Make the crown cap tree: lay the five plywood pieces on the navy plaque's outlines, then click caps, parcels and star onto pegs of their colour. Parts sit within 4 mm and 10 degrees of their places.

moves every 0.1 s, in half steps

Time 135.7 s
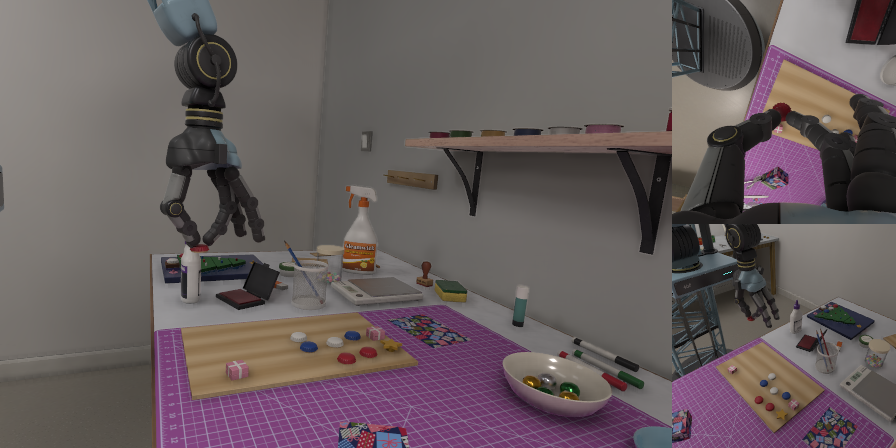C509 R443534431501600499571500570005t500484676i530594676m500513678r470595676e393369393

R461452604501502502500
R461456606
R458462609503502501500
R457468611503502501500
R457476611501504502500
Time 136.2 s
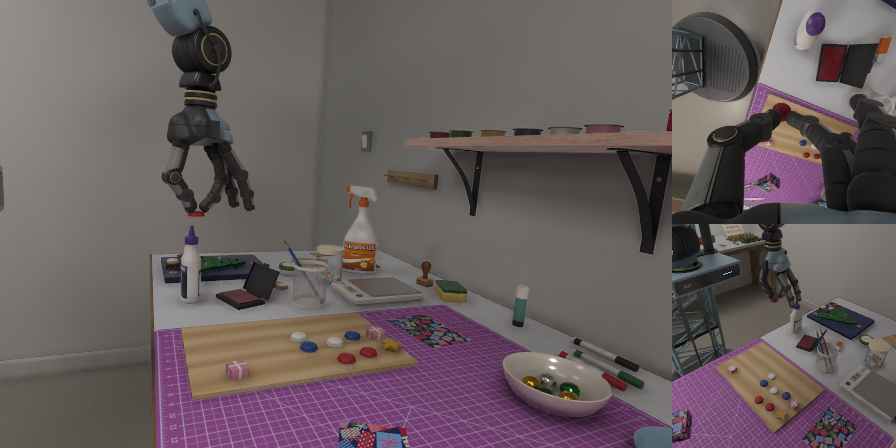C509 R434525455500600500572500569005t500484676i530594676m500513678r470595676e385368398

R458484615
R458494615
R458502615502502499500
R458512613
R457524611
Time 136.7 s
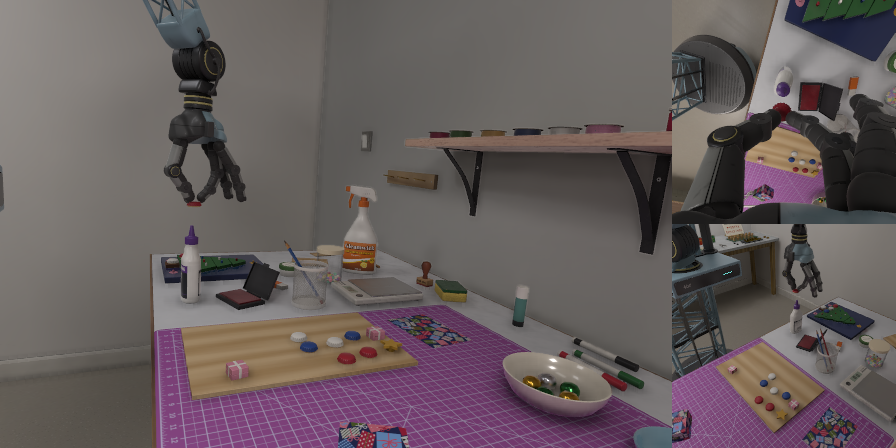C509 R423524484500600499574500567005t500484676i530594676m500513678r470595676e386373412

R456536609503502501500
R459548604
R462558601502502499500
R466570594502502499500
R468580587502502499500
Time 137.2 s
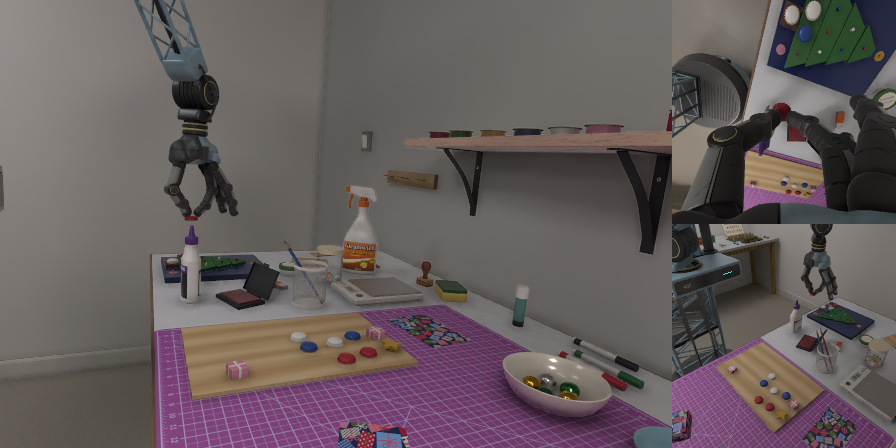C509 R412538512500600499575501566005t500484676i530594676m500513678r470595676e389384434

R471588577502502499500
R475594570502502499500
R479596558502502499500
R484594546502502499500
R489580531
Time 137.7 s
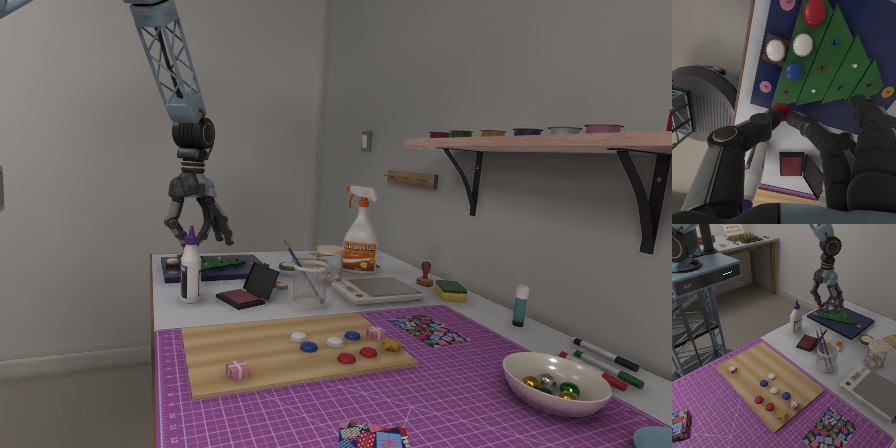C509 R406561527500600499576501565005t500484676i530594676m500513678r470595676e390401455

R492564521
R498542513
R498526507
hold
hold
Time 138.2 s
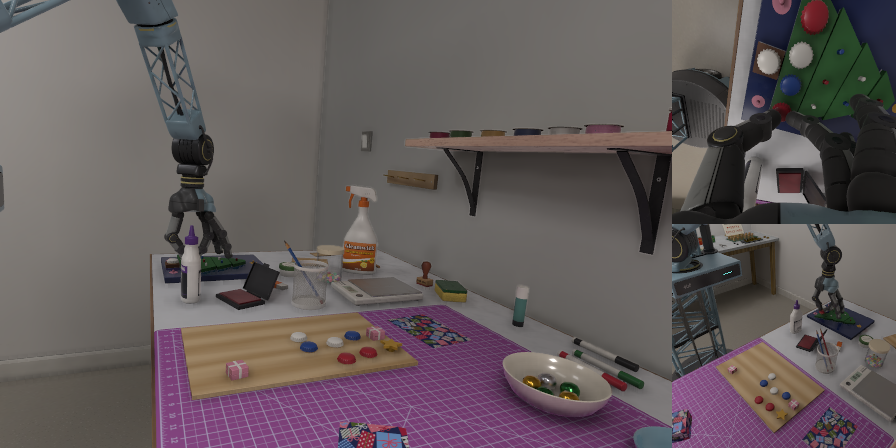C509 R405570530500600500576500565005t500484676i530594676m500513678r470595676e390408462

hold
hold
R500502500
hold
R502506499
R502508499
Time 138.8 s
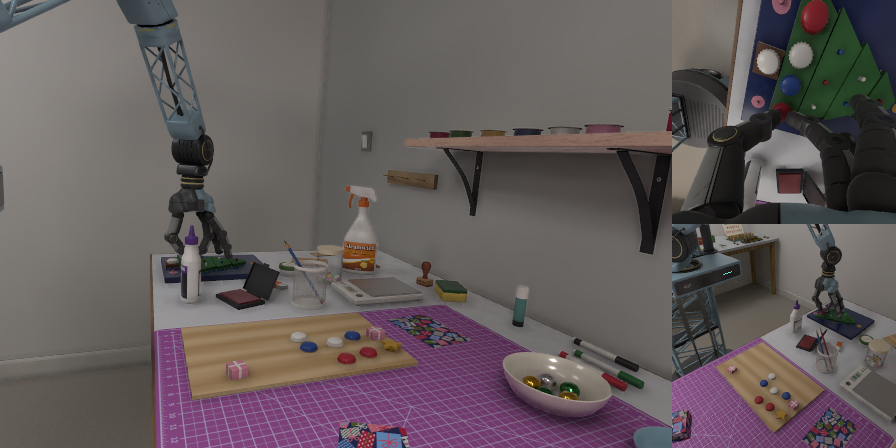C509 R405570530500600500576500565005t500484676i530594676m500513678r470595676e390409462

R502510499
R500508500
hold
R500502500
hold
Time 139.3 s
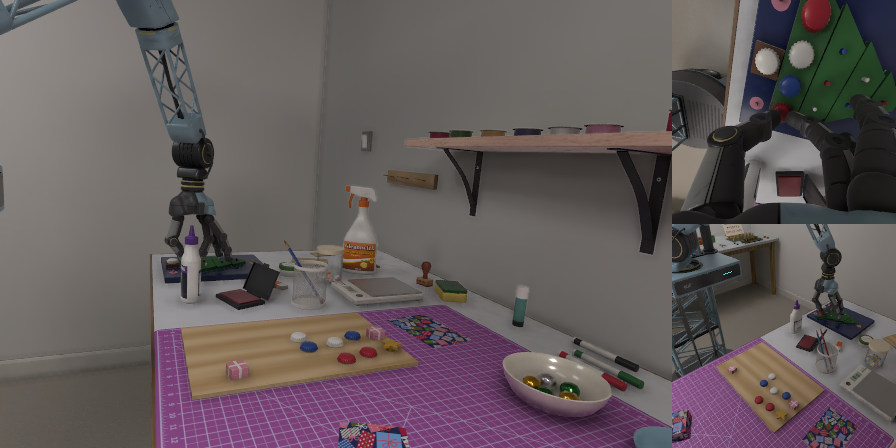C509 R405572530500600500576500565005t500484676i530594676m500513678r470595676e391410463

hold
hold
R500504500t500511495i500501500m500483492
R500510500t500512495m500482492
R499518498r500499500
R499524498i500499500m500481492
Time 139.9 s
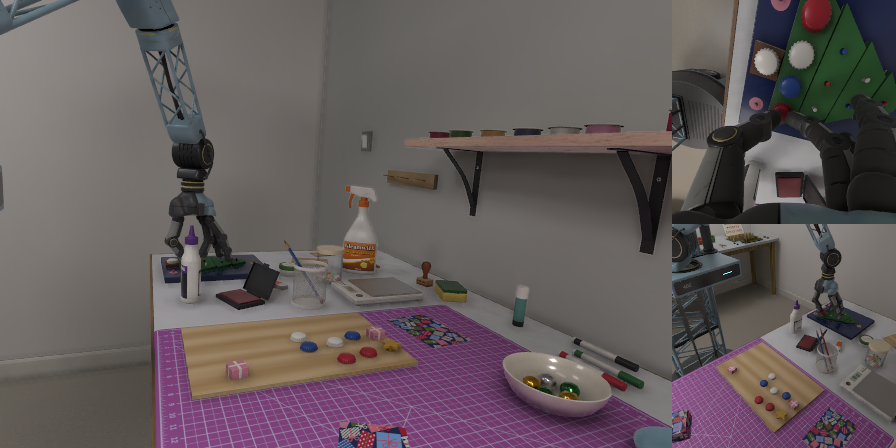C509 R405572530500600500576500565005t500484676i530595676m500513678r470595676e391410463

R499530498
R499532498
R499534498
hold
hold
R499524498t500511496i500503499m500484493r500503499
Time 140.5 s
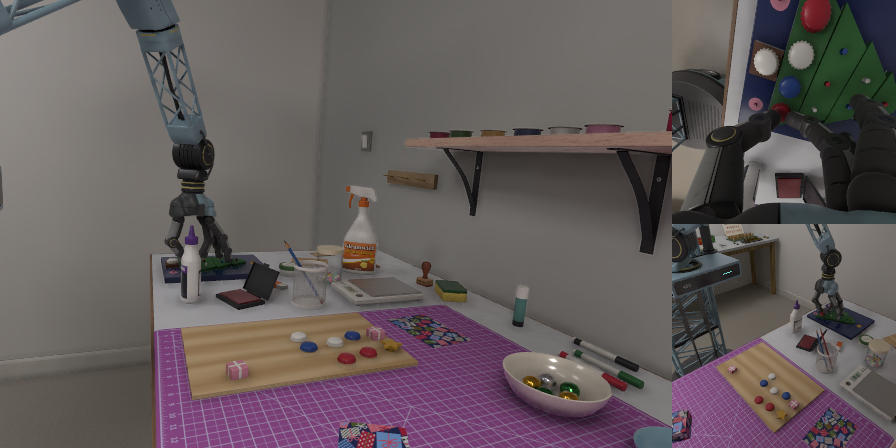C509 R405573530500600500576500565006t500483676i530594676m500512678r470594676e391411463

R499514498t500506498i500515492m500492497r500513493
R499508498t500499500i500522487m500502500r500525485
R499500498t500497500i500524484m500505500
R499490496i500518487m500506500r500515489
R503478495t500496501i500511491r500510492
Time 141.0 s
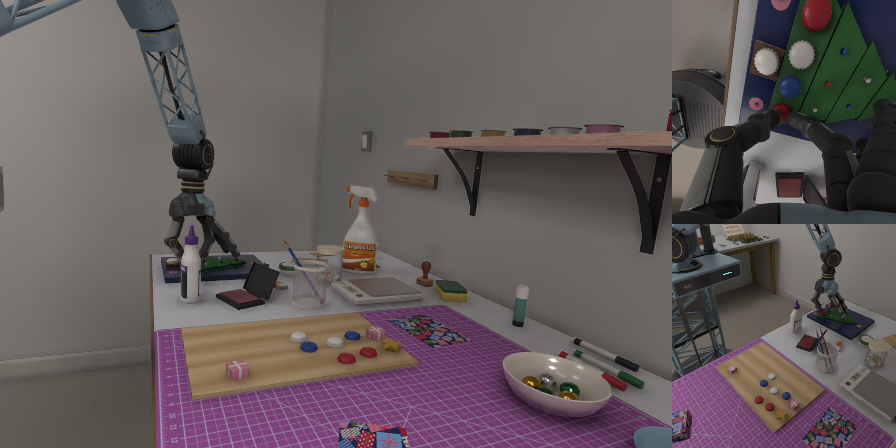C509 R405572530500600500576500565010t500482676i530619661m500516678r470618662e391410463

R508460491t500498500m500502500
R514446485r500504497
R524432471r500502499
R535420459
R547414446
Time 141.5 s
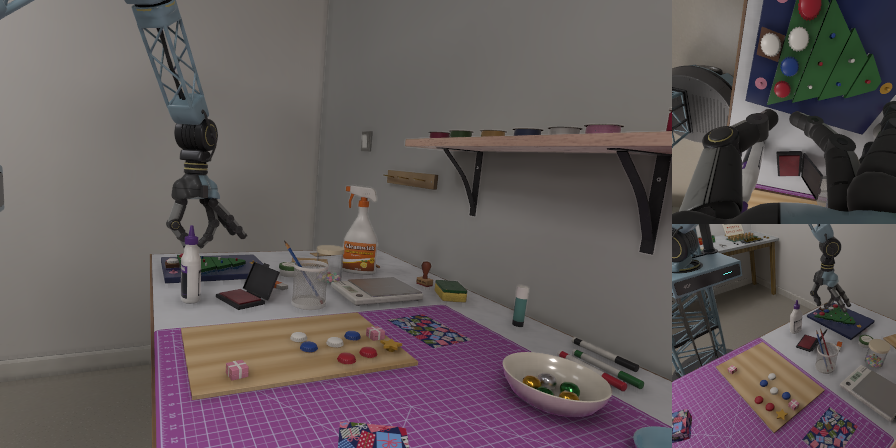C509 R409560526500600500576500565014t500480676i530624657m500518678r470625657e391400453

R553416436
R559420430
R564426426498502501500
R566434421
R570444418
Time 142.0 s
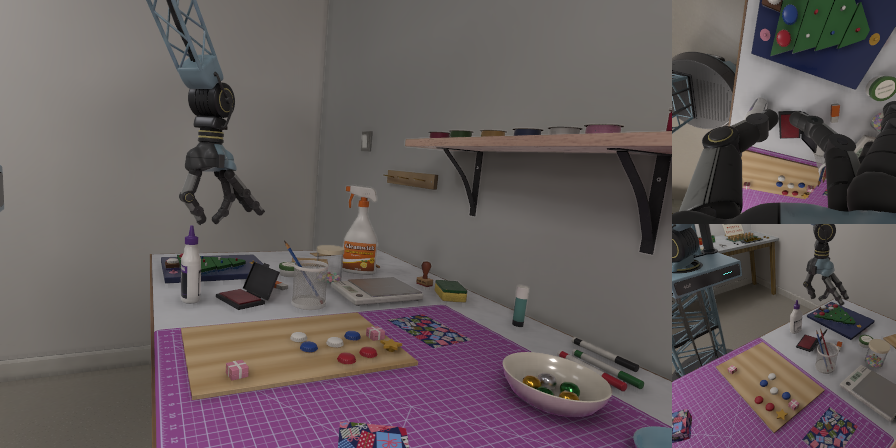C509 R425539507500600500577500564014t500480676i530624657m500518678r470625657e394386433

R573452415
R574460412
R575468410
R577476409
R579488408
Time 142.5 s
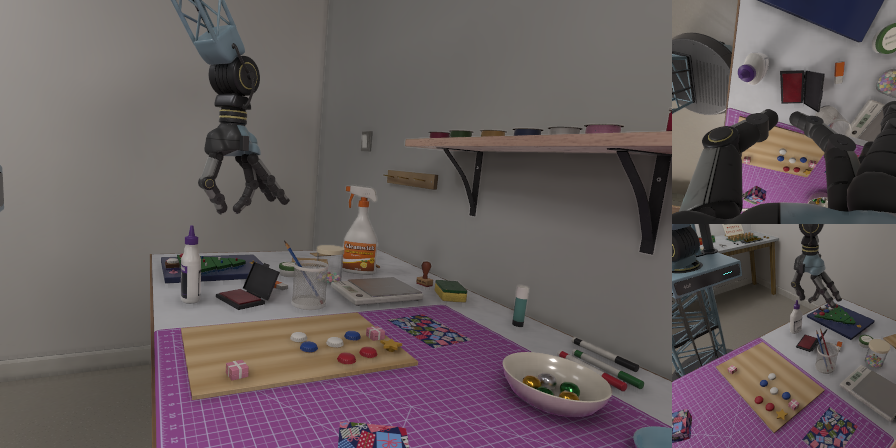C509 R441529488500600500577500564014t500480676i530624657m500518678r470625657e398378417

R578498406500502500500
R578510406
R578518406
R577530409
R576540411
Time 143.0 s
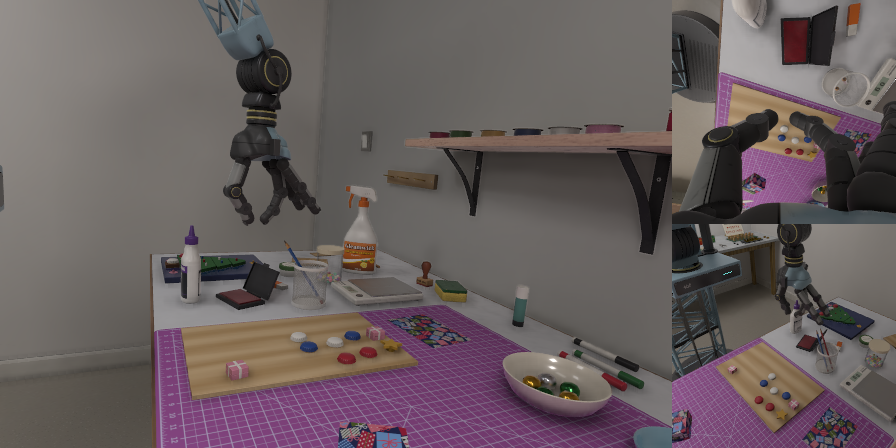C509 R463532463500600500577500564014t500480676i530624657m500518678r470625657e406378408

R573550415
R570558418
R565566422
R562574427
R559582430
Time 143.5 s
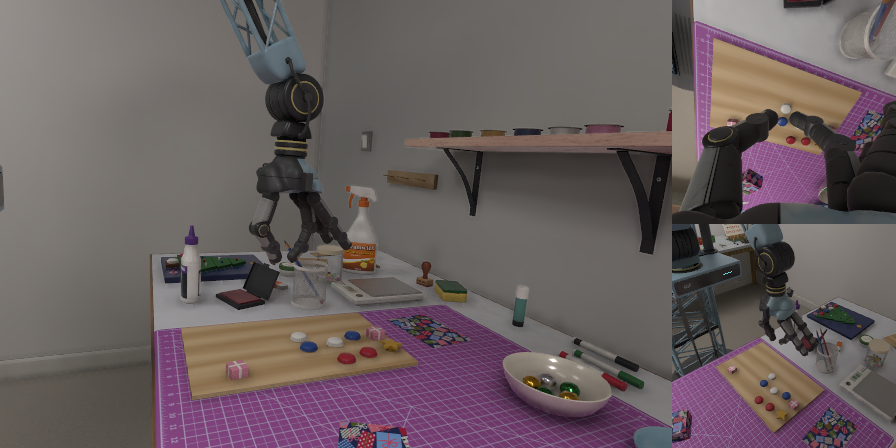C509 R479545444500600500577500564014t500480676i530624657m500518678r470625657e422385404

R554586436
R546586442
R541584451
R532574462
R523560473
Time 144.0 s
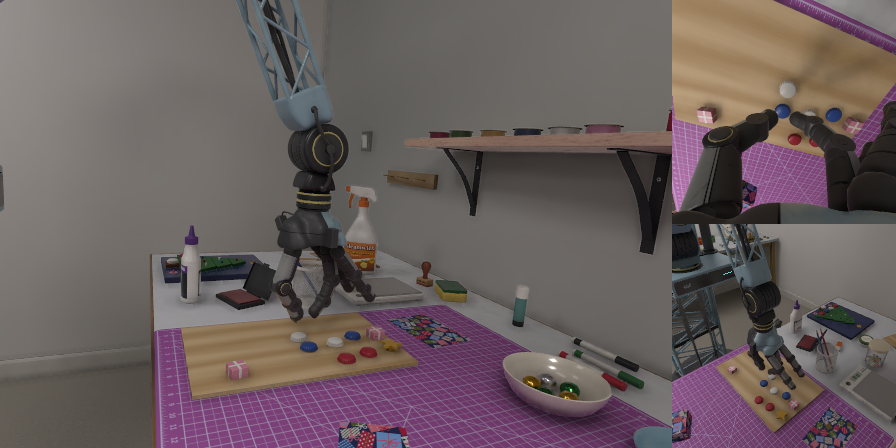C509 R492568429500600500577500564014t500480676i530624657m500518678r470625657e440399403

R513540483
R508524491
R503510497
R500504500500502500500
hold
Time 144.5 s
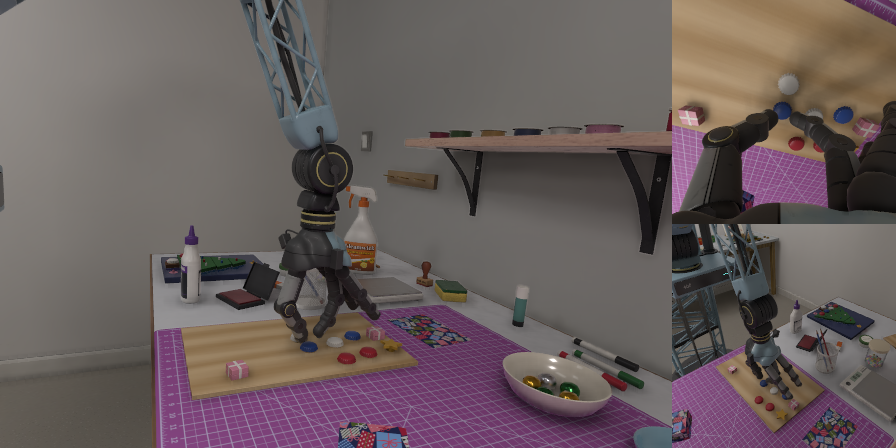C509 R494574427500600500577500563014t500480676i530624657m500518678r470625657e445403403

hold
hold
R501502497500498500500
R503508497
R503512497
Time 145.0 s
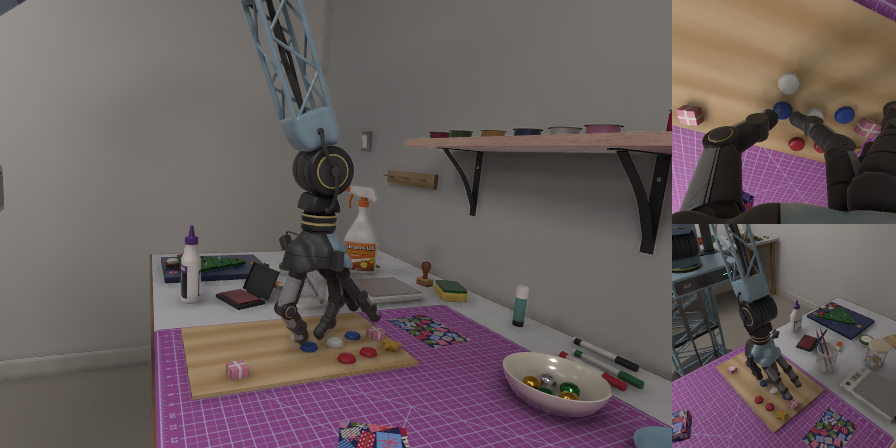C509 R494575426500600500577500564014t500480676i530624657m500518678r470625657e445404403

R500512500
R500512500
R500512500
R500512500
R500498500
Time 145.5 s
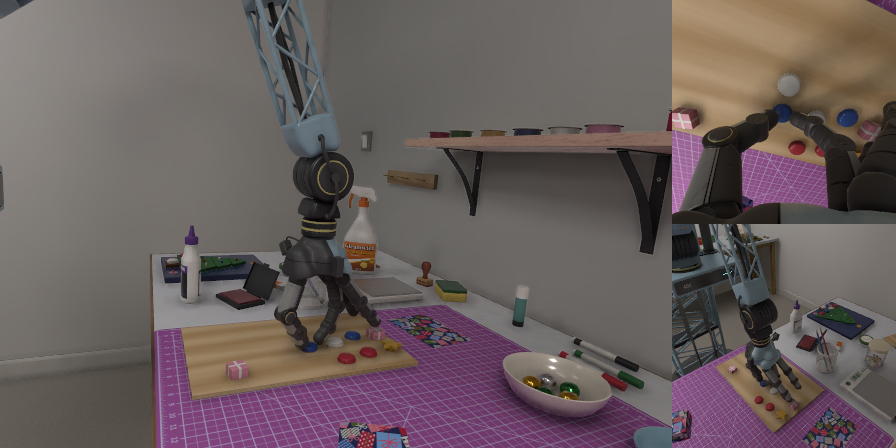C509 R494577426500600500577500564014t500480675i530624657m500518678r470625657e447405403

R500498500t500501500i500499501m500497499
Rt500504499i500496503m500493498r500497503
Rt500505498i500493506m500492497r500492506
Ri500492506m500492497r500491508
Rt500504499i500492506r500492506
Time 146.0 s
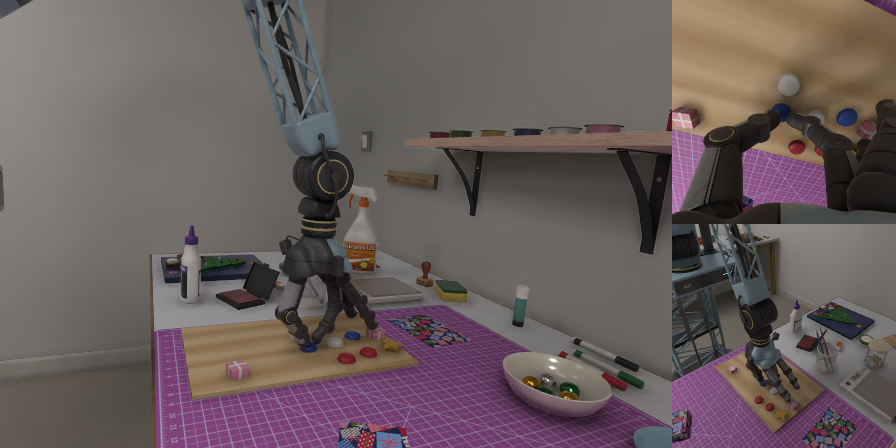C509 R494577426500600500577500564007t500483674i530617662m500513676r470617663e446405403

Rt500503499i500492506m500495498r500492506
Rt500504499i500492505m500493498r500492506
R500500500i500492505r500492505
R500494500i500492505r500492505
R499484503i500493504m500493497
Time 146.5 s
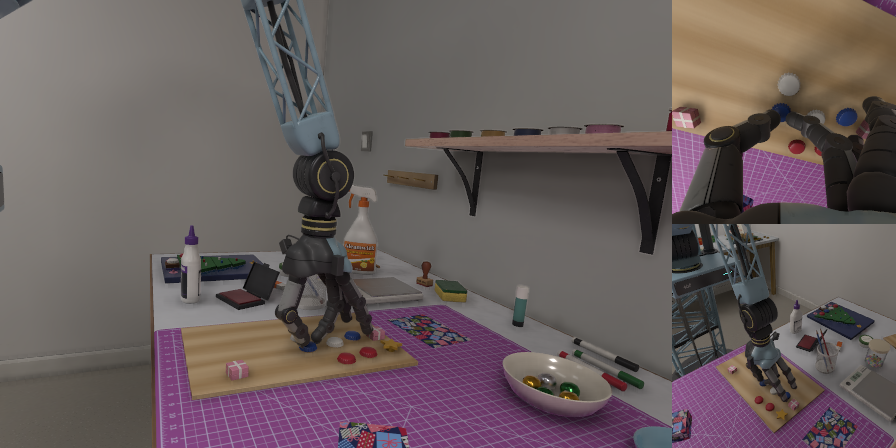C509 R494576426500600500577500564006t500483675i530606670m500512677r470606671e446405403

R498472507i500493504r500494503
R496462512i500493504r500494503
R492448521t500505498
R485438530500502500500i500495503r500495502
R479426545i500495503r500496502
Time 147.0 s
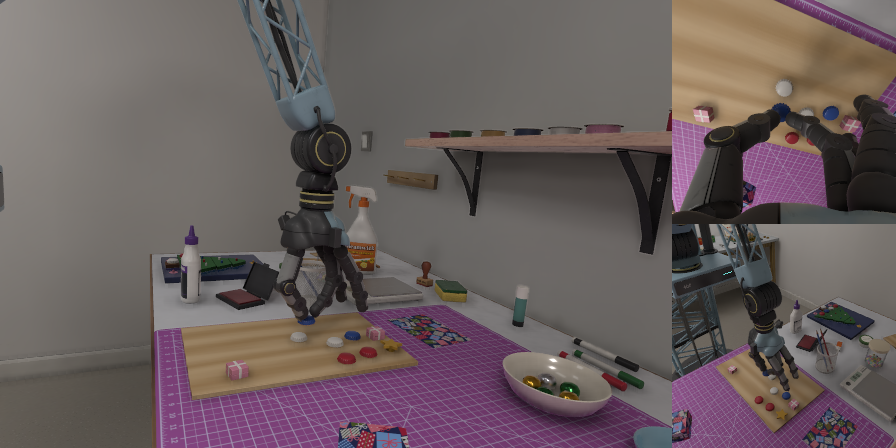C509 R492564431500600500578500563006t500483675i530598675m500512676r470598675e439398403

R471422558500504500500r500496502
R464420569500504500500
R456422578498506501500
R452430583
R449438589501504502500
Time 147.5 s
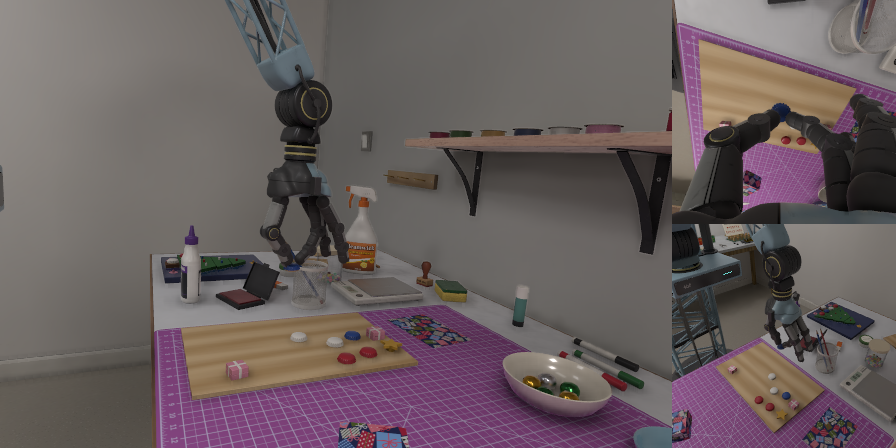C509 R483547448501600500580500560006t500483675i530595677m500512676r470595676e423387408

R446446590501506502500
R442452593
R439460596500504500500
R437468597500504500500
R435474595500506500500
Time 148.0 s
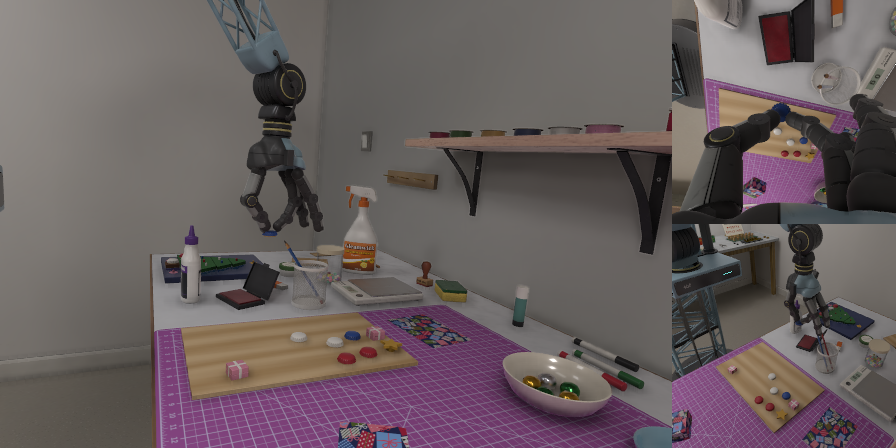C509 R467535473500600500582500557006t500483675i530594677m500512676r470595676e410383415

R434482600501506502500
R432490599501506502500
R432498599
R431502597502504499500
R431510597502504499500
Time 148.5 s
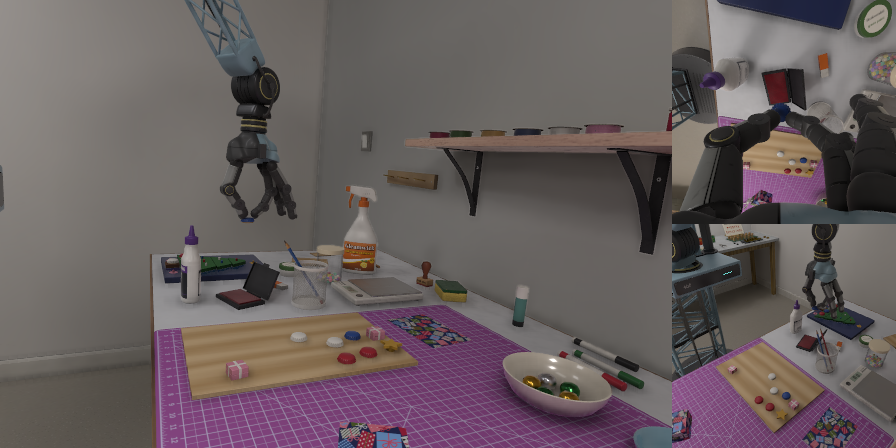C509 R449533498500600500585500553006t500483675i530594677m500512676r470595676e402385426

R431516597500506500500
R431520597500506500500
R430528595
R432532592502504499500
R433538590502504499500
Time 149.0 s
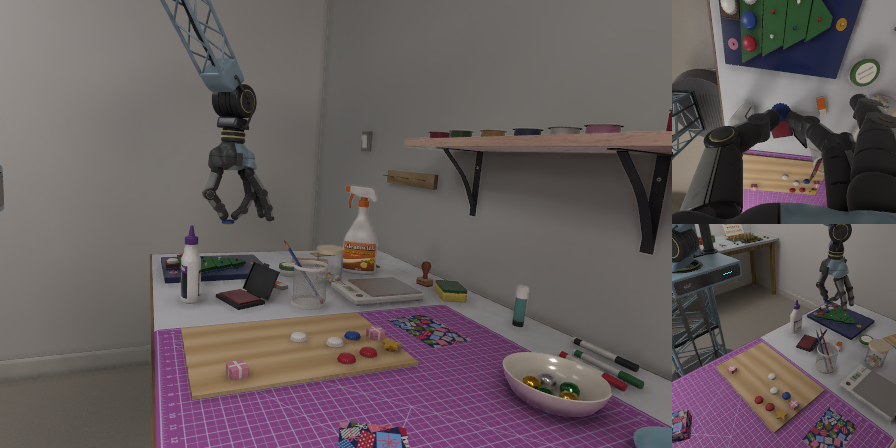C509 R432540521500600499587500549006t500483675i530594677m500512676r470595676e396392442

R433542590502506499500
R434548587
R438554586501506502500
R439560583
R441562581502506499500
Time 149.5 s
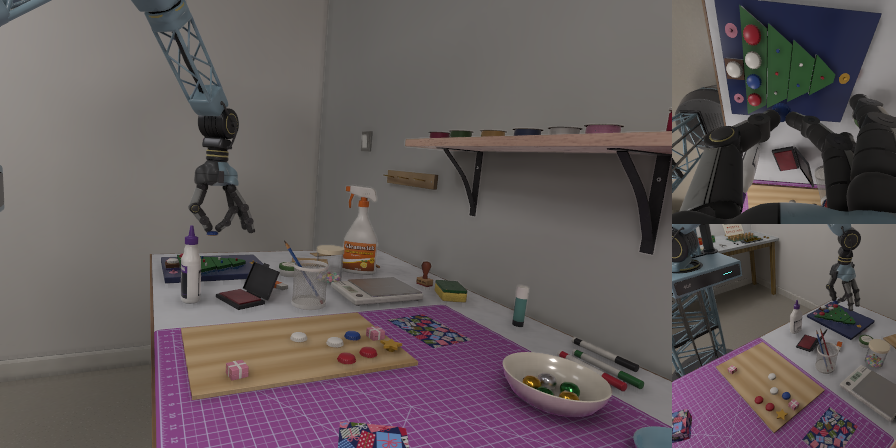C509 R416553543499600499589501545006t500483675i530594677m500512676r470595676e391406459

R444564573
R453562566502504499500
R465558552
R473548540502502499500
R482534523
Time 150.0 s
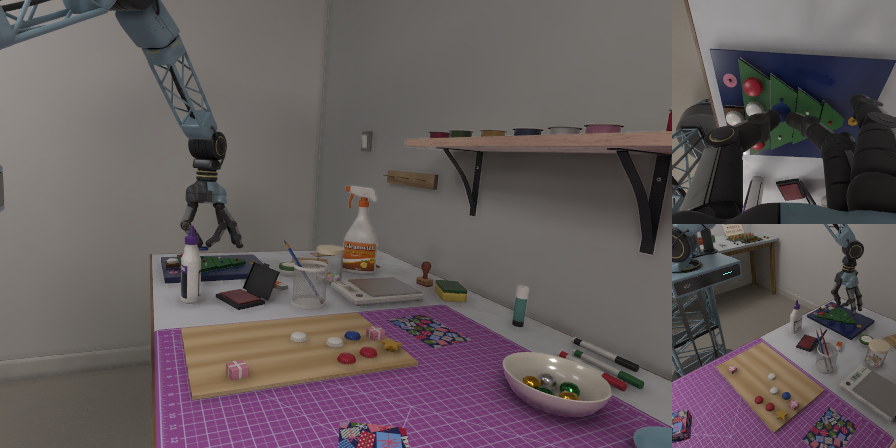C509 R406567557500600499591500543006t500483675i530594677m500512676r470595676e385421472

R492522513
R497510503
R500502500
hold
hold
hold
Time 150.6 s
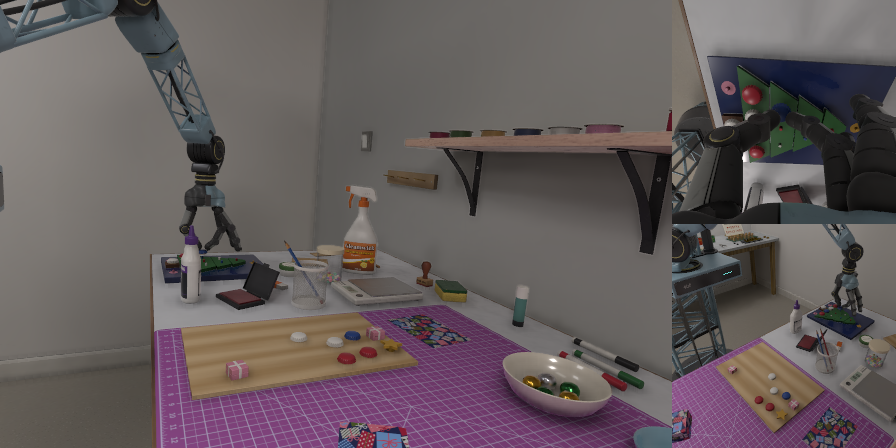C509 R405569558500600500590500543006t500483675i530594677m500512676r470595676e385423474

hold
R502504499
R503508501
R503512501
R500510500
R500510500
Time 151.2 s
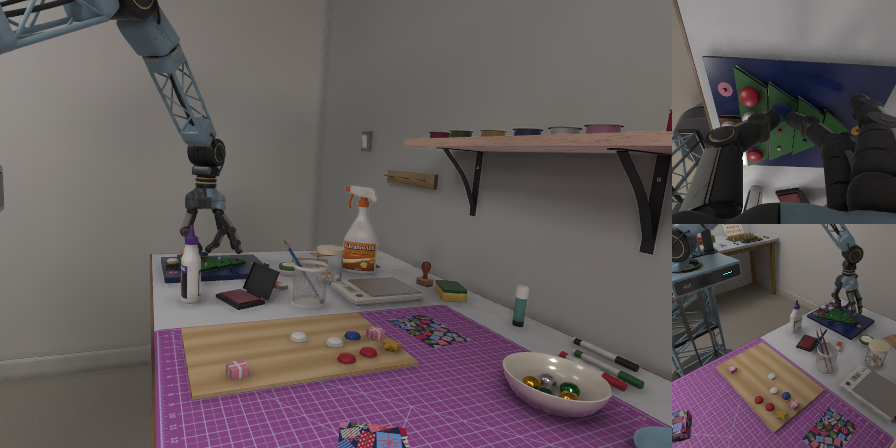C509 R405571558500600500590500543006t500483675i530594677m500512676r470595676e385424475

R500508500
R500506500
hold
hold
R500504500t500506498m500492497
R502510499t500508497m500489495
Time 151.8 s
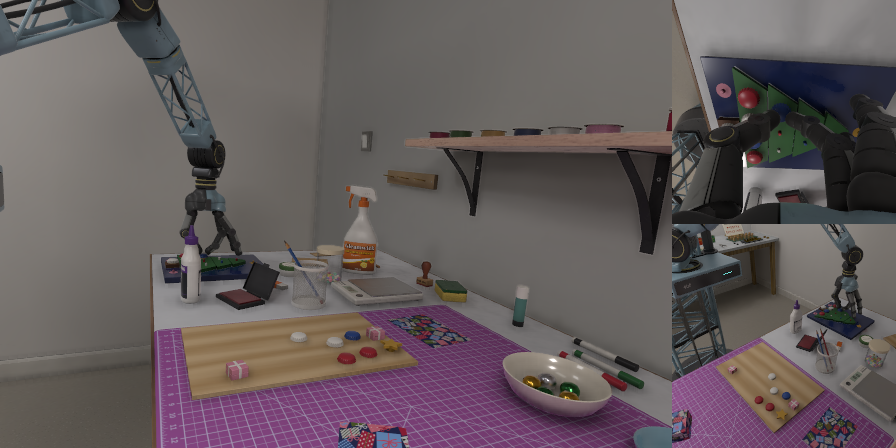C509 R405572558500600500590500543006t500483675i530594677m500512676r470595676e385425475

R502518499t500509497m500488495
R502524499r500499500
R499530498
R499534498
Rt500504499i500503499m500494498r500503499
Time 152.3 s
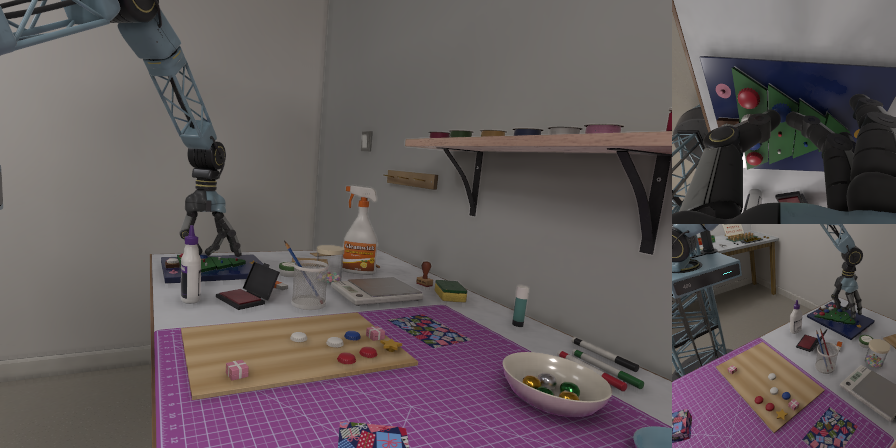C509 R405573558499600500590500543006t500483674i530594677m500513676r470594676e386426476

Rt500502500i500508496m500498499r500508496
Ri500511494r500512494
Rt500502500i500511493r500512494
Ri500509494r500509495
R502526499t500501500i500507496m500498500r500506496
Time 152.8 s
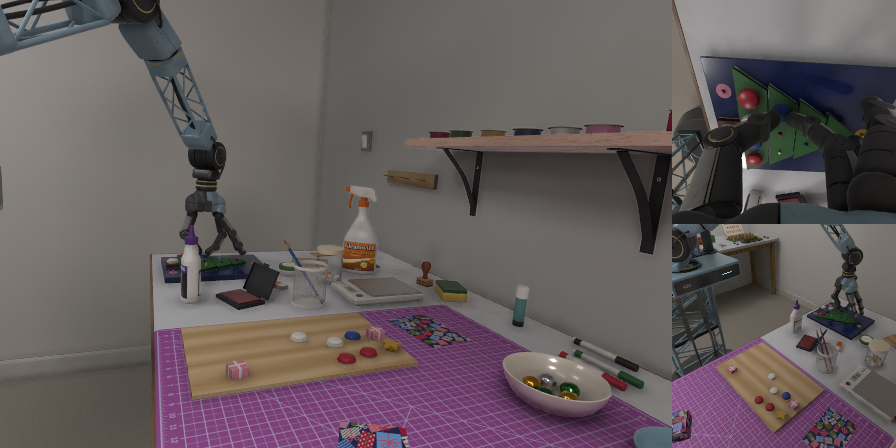C509 R405573558499600500590501543007t500483674i530607670m500513675r470608670e386426476

R502518499t500499501i500509494m500501501r500509494
R502510499t500496502i500511492m500505502r500514490
R500504500t500495502i500513490m500507502r500513489
R502494499m500508503r500507494
R501486497t500494502m500504501r500505496
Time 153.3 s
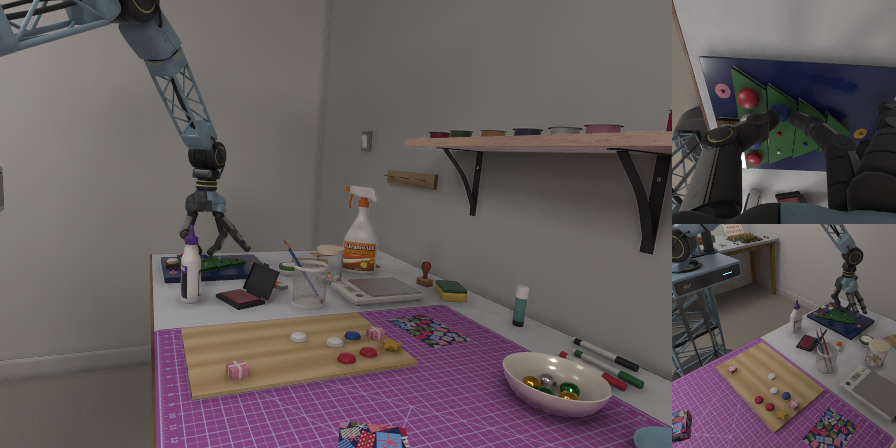C509 R405573558499600500590501543012t500482674i530621660m500518677r470620661e386426475

R504470492t500495503r500503497
R509456484t500498501i500501499r500503497
R520442472500502500500t500501500r500502498
R530432458500504500500
R542426444500506500500
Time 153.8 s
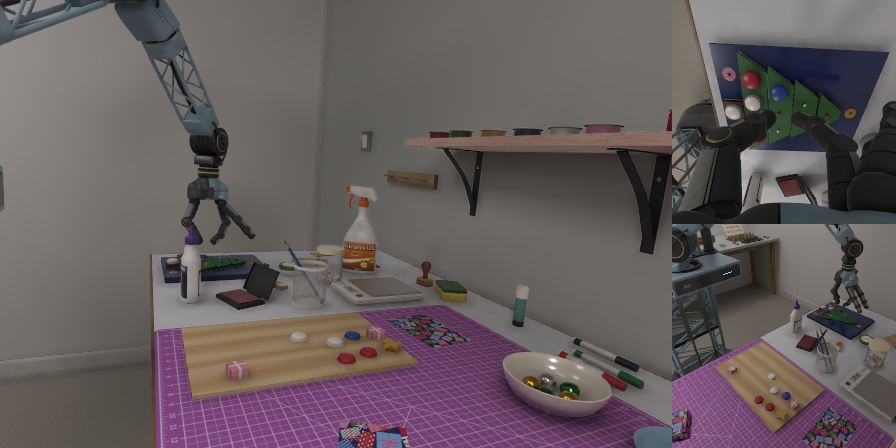C509 R409561553500600500591500542019t500477676i530624657m500520678r470624657e386416469

R551424432500508500500
R557428424500508500500
R559434419498508501500
R561440417498508501500
R564446413498510501500
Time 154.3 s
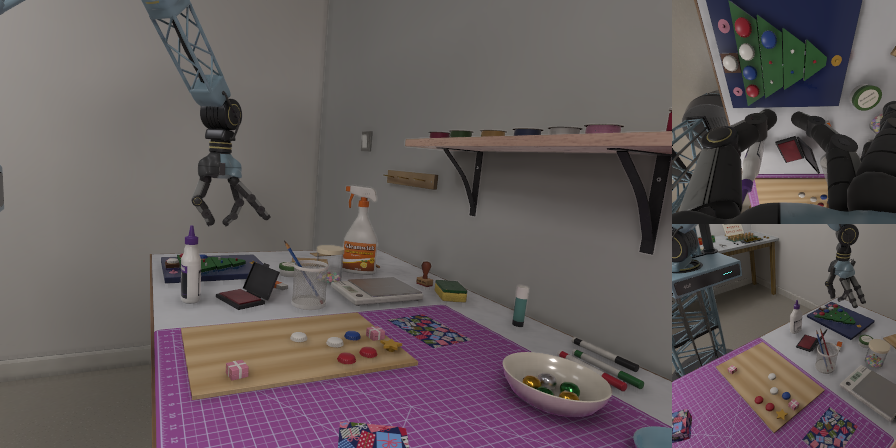C509 R423544534500600501594499535019t500478676i530624657m500520678r470625657e390399453

R565454411498508501500
R567460410498508501500
R569466410498508501500
R568468408498510501500
R570474405498510501500
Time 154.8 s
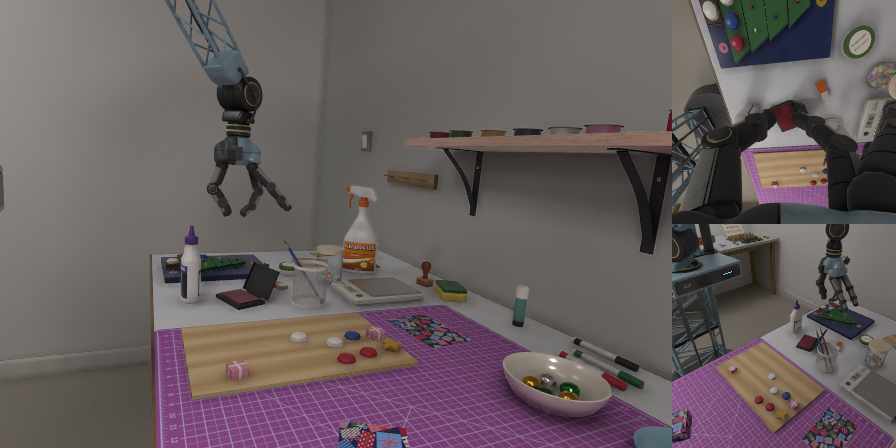C509 R440534512500600500596500528019t500478676i530624657m500520678r470625657e395389437

R570480405500508500500
R571488403500508500500
R571492403498508501500
R572496405498508501500
R570504405498508501500
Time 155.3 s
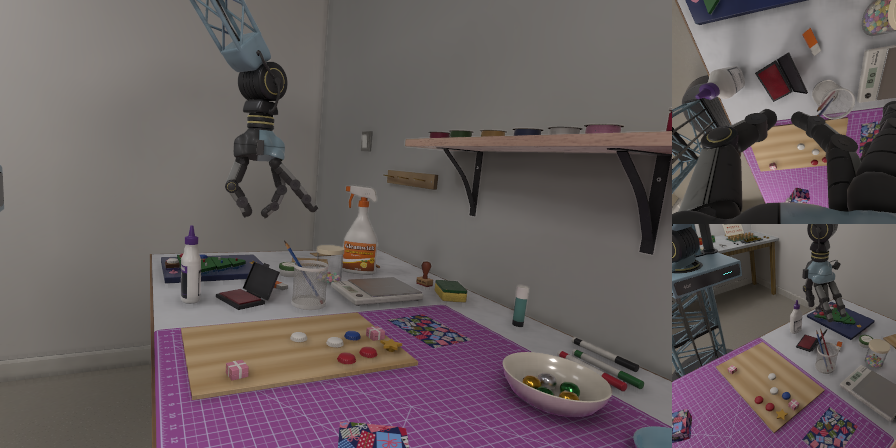C509 R458531488500600500598500521019t500478676i530624657m500520678r470625657e401383425

R572508405500510500500
R571514403500510500500
R570520405500508500500
R568526406499508498500
R568532408499508498500
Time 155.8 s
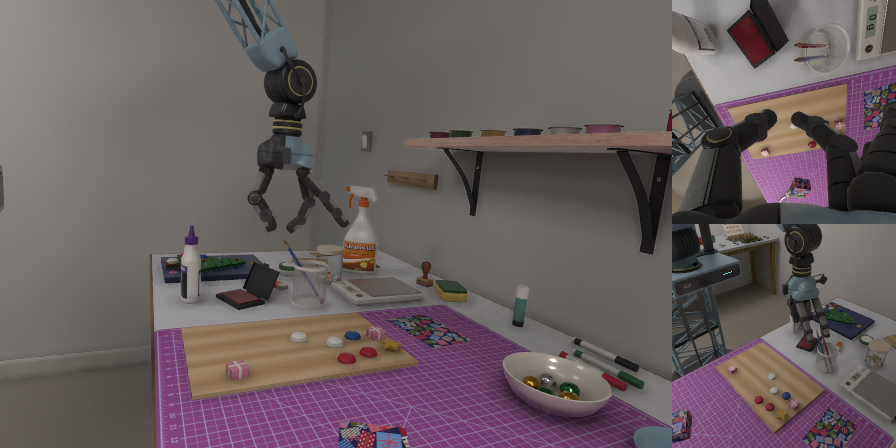C509 R474534467499600501599500515019t500478676i530624657m500520678r470625657e410383417

R566536408498510501500
R567542410498510501500
R566548413500508500500
R562554414499508498500
R560560415499508498500
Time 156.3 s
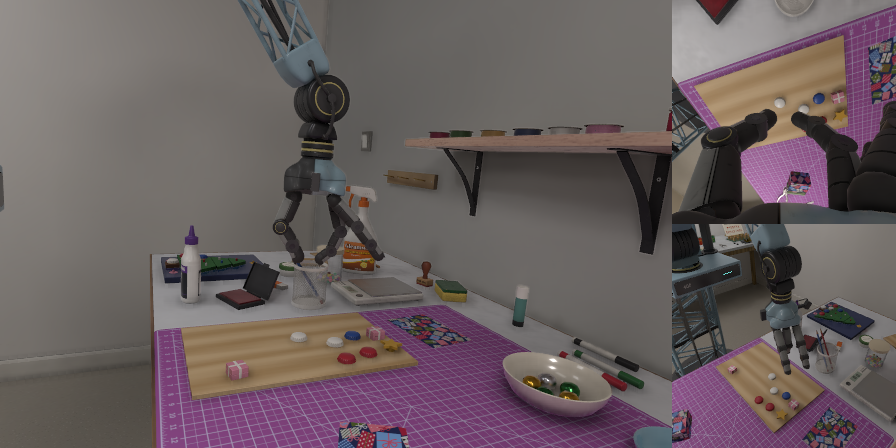C509 R492546442499600500600501506019t500478676i530624657m500520678r470625657e424389411

R559566419499508498500
R559570424499508498500
R552572428500510500500
R546574436500508500500
R537568448501506497500
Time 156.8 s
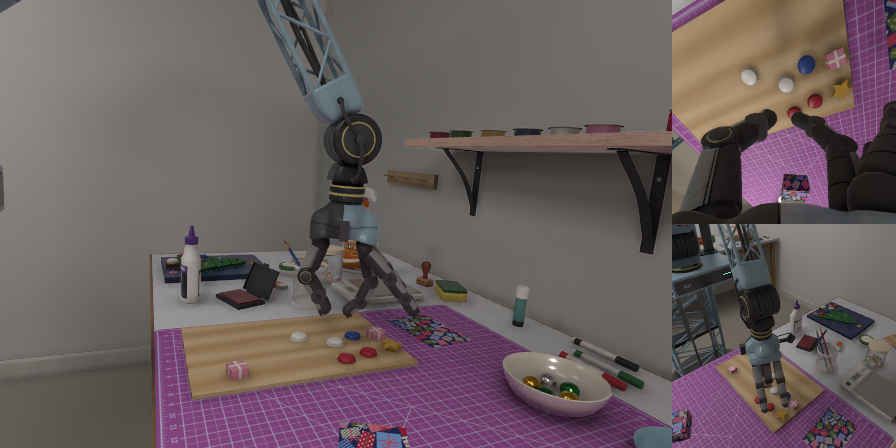C509 R506564424499600500600501499019t500478676i530624657m500520678r470625657e441401406

R528558459499504498500
R518544473
R513528483
R508516491
hold
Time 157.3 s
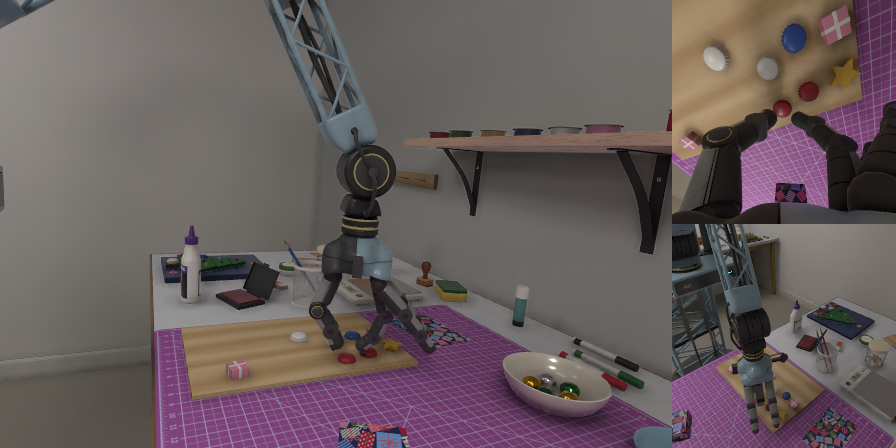C509 R511574417499600500600501497019t500478676i530624657m500520678r470625657e449408404

R498502501
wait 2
Rt500502500m500499500
Rt500502499m500498499
Rt500505498i500497503m500493498r500497503
Rt500501500i500501500m500498500r500501500
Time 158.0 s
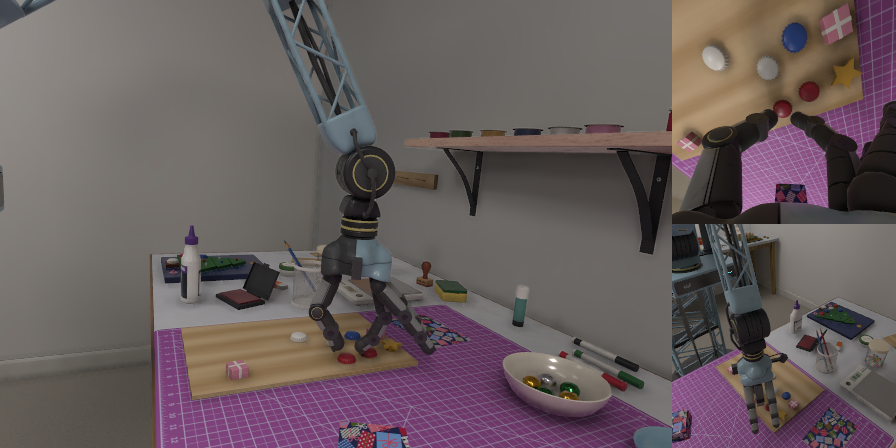C509 R511574417500600500600500497016t500479676i530624657m500519677r470625657e449408404

Rt500503499i500499501m500496499r500499501
Rt500499501i500501499m500502501r500501499
Rt500501500m500498500
R500504500t500504499i500499501m500493498r500498501
R501510502t500499501i500504496m500501501r500502498
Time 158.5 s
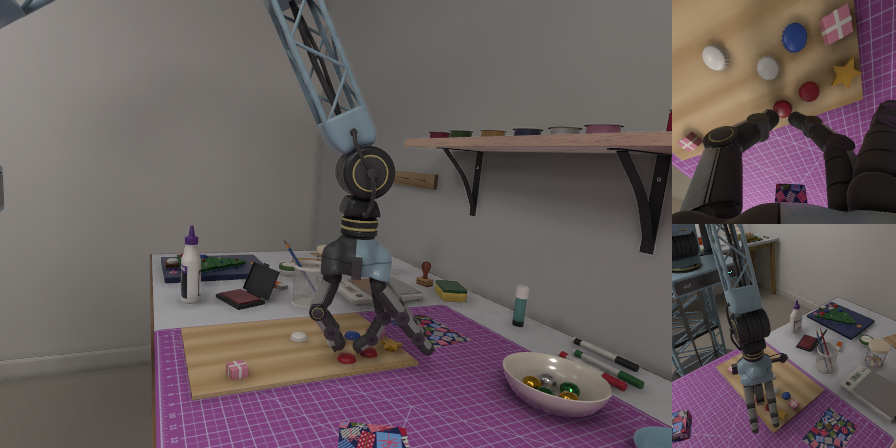C509 R511574417500600500600500497010t500482675i530621660m500515677r470622659e449408404

R501512502i500504496r500503497
R501512502i500504496r500505496
R500510500i500504496r500505496
R500512500i500503497
R500500500r500501499
